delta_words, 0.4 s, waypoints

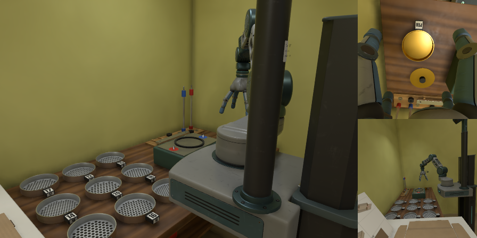R 299 277 1196, 0 100 0, -99 0 -16, 160, tips 0 -93 158, 93 0 158, 0 93 158, -93 0 158. Base. Camera 478, 0 26 97, 100 0 0

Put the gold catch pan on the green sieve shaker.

R left 1 down 65 near 1 tipaway 0 close 22t500514500i486500501m500486501r514500501 B500500500
